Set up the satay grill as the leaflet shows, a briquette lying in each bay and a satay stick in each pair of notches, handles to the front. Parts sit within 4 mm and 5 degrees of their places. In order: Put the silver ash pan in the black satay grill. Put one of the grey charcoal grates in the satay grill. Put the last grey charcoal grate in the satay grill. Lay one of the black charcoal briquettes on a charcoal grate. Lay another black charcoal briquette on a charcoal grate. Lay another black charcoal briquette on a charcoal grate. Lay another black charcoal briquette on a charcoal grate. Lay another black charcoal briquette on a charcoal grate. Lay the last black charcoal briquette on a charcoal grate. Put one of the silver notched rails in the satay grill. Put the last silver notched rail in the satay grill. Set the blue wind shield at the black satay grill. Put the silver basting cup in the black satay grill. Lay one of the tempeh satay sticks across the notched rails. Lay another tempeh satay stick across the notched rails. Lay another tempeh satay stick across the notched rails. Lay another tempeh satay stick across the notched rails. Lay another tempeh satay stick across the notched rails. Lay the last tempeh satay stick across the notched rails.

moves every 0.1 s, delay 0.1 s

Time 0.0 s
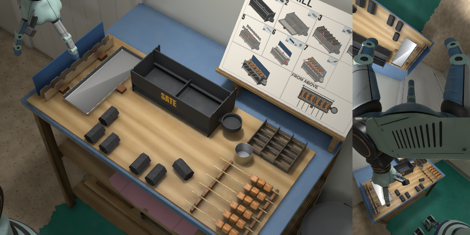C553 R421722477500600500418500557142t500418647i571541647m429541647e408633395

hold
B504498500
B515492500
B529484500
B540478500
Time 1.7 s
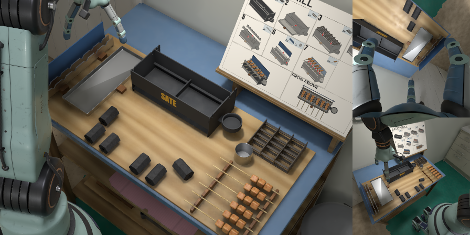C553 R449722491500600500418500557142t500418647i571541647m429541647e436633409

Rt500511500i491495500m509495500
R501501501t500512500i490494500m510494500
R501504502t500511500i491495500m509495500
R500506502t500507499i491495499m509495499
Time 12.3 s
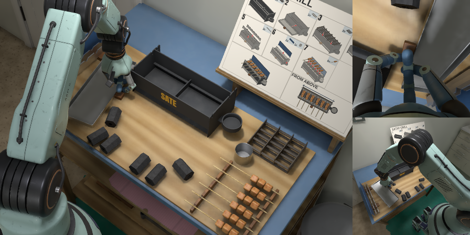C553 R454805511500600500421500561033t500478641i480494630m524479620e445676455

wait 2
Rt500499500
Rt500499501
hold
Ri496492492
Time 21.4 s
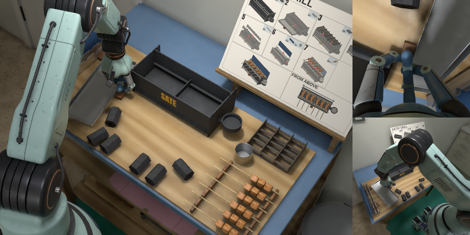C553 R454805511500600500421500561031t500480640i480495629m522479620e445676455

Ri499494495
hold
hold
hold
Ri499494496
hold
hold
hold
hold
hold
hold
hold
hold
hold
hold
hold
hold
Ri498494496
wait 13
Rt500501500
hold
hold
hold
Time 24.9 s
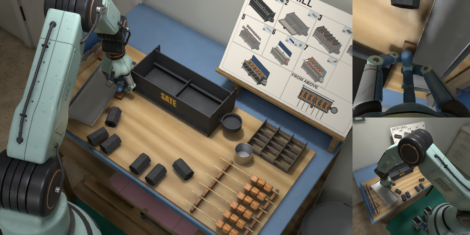C553 R454805511500600500421500561030t500480641i481495628m522480620e445676455

hold
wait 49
R500493500
R500486500t500500499m495504506
R500486499t500497501i510501505m485509514
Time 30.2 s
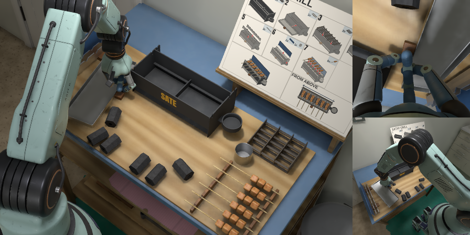C553 R454803511500600500421500561030t500480641i481495628m522480620e445675455

R500489499500499500500t500490504i533514517m463522524
R500492499t500487505i548526518m450531524
R499494498500498500500t500489504i539518511m455529517
R499496497500497500500i527512504m472521506
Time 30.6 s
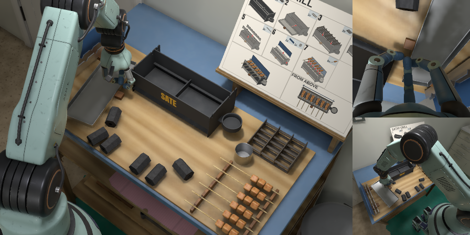C553 R454798510500600500420500560015t500472644i507508643m495495640e445671453

R499496496500497500500t500495502
R499497496500497500500t500499500i506501500m496506501
R499498495499496500500t500499500i501500500m499503501
R498499494499496500500
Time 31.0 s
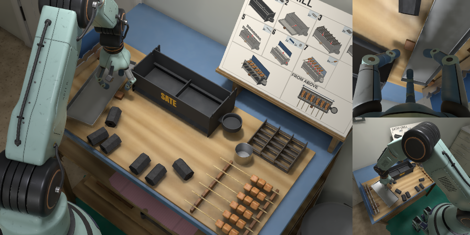C553 R454796509500600501418500557057t500464647i532519647m468515646e445669451

R498499494500496500500m501501501
R498499494500495500500m501501500
R499500494500495500500
R499501495500496500500i499499499m501501500
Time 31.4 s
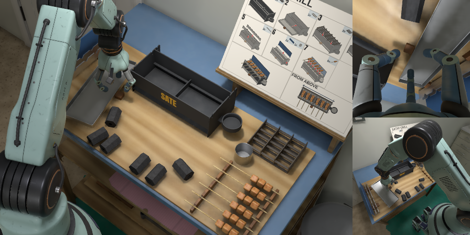C553 R453796506500600500414500551057t500465647i532519647m468517647e444667450

R498502494500496500500
R498502494500496500500
R499502495500496500500
R499503496
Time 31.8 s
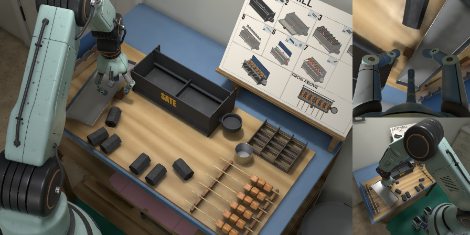C553 R452797504500600500411500545055t500465647i531518646m469518647e444666450

R499503497500498500500
R499503498500498500500
R500503499
hold
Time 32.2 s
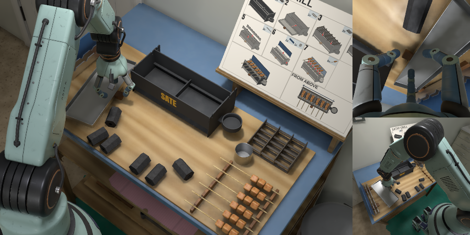C553 R452798502500600500409500542055t500465647i531518646m469518647e444666450

hold
hold
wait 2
R500504503
R501509505
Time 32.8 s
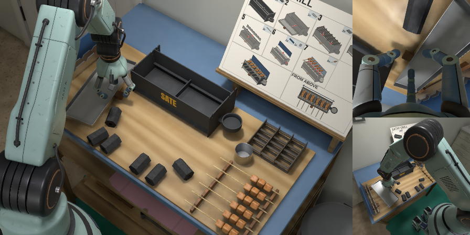C553 R452798502500600500409500542055t500465647i531518646m469518647e444667450

R502511505
R502511504t500505500i496498500m504498500
R501510502
R500509501t500505500i496498500m504498500
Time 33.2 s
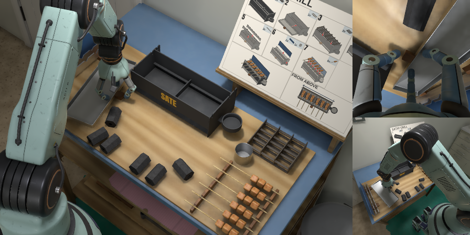C553 R453803504500600500409500542052t500467647i530517646m470517647e445671453

Rt500505500i496498500m504498500
R500502500i496498500m504498500
Rt500504499i495497499m505497499
Rt500511496i486492495m514492495
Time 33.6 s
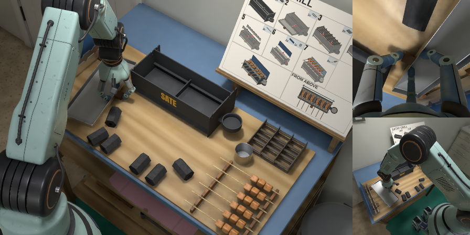C553 R453805504500600500409500542041t500472647i525515646m475515646e445672454

Rt500516493i481489491m519489491
Rt500513495i487491494m513491494
Rt500510497i497493498m504493498
R500499500t500507498i505495501m496495501
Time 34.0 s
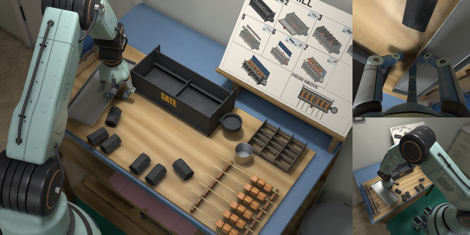C553 R453805504500600500409500542027t500474646i515513643m485513643e445673454

Rt500506499i507496502m493496502
Rt500505499i507497502m493497502
Rt500509497i505495501m495495501
Rt500517493i491488494m509488494
Rt500527486i477481484m523481484
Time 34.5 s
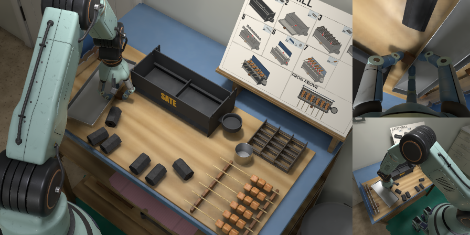C553 R453805504500600500409500542033t500474647i519513645m480513646e445672454

Rt500532482i472478478m528478478
Ri476478481m524479481
Rt500533481i485478485m516478485
Rt500533482i490478488m510478488
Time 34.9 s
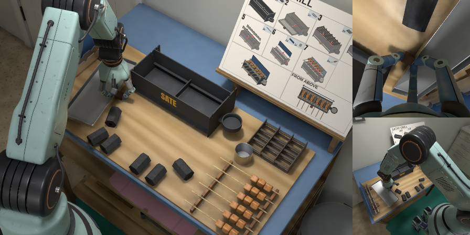C553 R453805504500600500409500542019t500474646i507511640m493511641e445673454

Ri491478489
Ri491477489m509477489
hold
Rt500533481i493476489m507477489
R500498500
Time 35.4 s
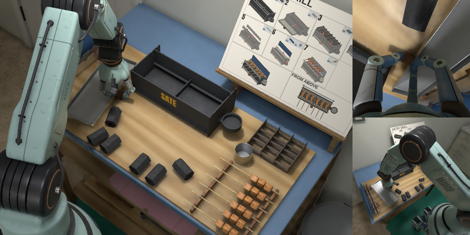C553 R453805504500600500409500542019t500474646i507511641m493511641e445672454

R500491500i494476489m506476489
R500481500
R500469499t500534480i496475490m504475490
R500460500
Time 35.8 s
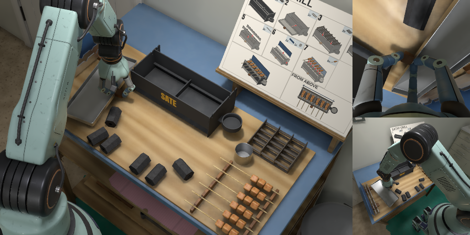C553 R453801504500600500409500542019t500474646i507511641m493511641e445670452

R499459499i497475490m503475490
R499463496499502501500
R497465487499507500500i498475491m502475491
R495469477499512500500
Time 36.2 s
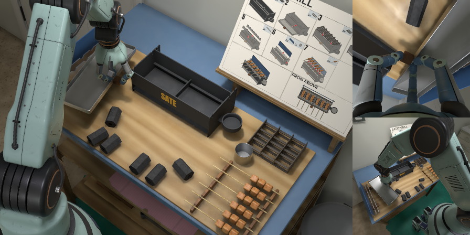C553 R453784503500600500410500543019t500473646i507510642m492510642e443659444

R494474471500515500500
R495478469500517500500
R496483469499517500500
R497486471498517499500t500536479
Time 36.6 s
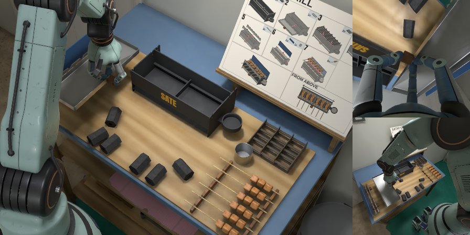C553 R450772491501600500421501562019t500473647i508510642m492510642e441647432

R498488473498518499500
R499489474499518500500
R501491476499518500500
R503492478499518500500
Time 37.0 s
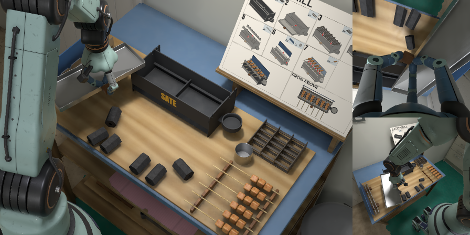C553 R449767479502600498441503580019t500473647i508510642m492510642e439640423

R504493481499517500500
R504494481499518500500
R506495483499518500500
R507496485499518500500
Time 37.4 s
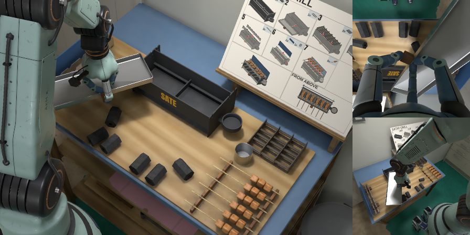C553 R451764470502600496465505594019t500473647i508510642m492510642e439637416

R509498486499518500500
R510498488499518500500t500537478i499476491m501476491
R511499490499518500500
R512500492499517500500
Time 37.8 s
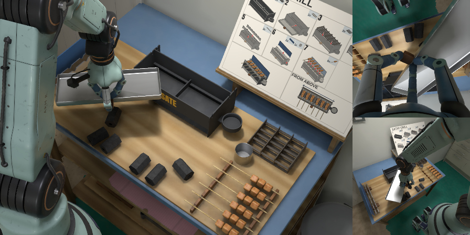C553 R454763464500600494492506600019t500473647i508510642m492510642e440635412

R514502494499517500500
R515503495499517500500
R517505497499518500500
R518507499500518500500
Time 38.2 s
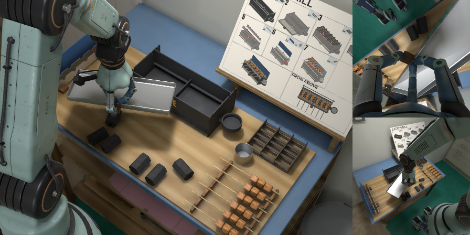C553 R460764460498600492519508598019t500473646i508510642m492510642e443636412

R519510500500518500500
R519514502499517500500
R520522504499517500500
R520529505500515499500
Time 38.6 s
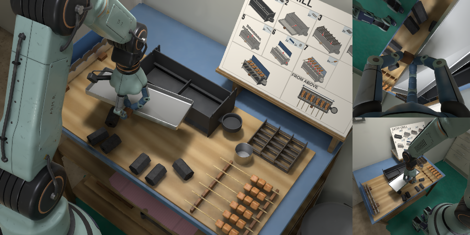C553 R468769460495599491545510589019t500473646i508510642m492510642e448639417

R513535503500510499500t500534482i480483481m520483481
R506538501501505500500
R501532500
R500523500t500532483i483481483
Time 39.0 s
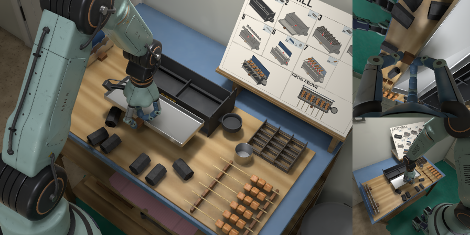C553 R474784462493599492559511580018t500474646i506511641m494511641e456648427

R500511500500500499500
hold
Rm517480483
hold
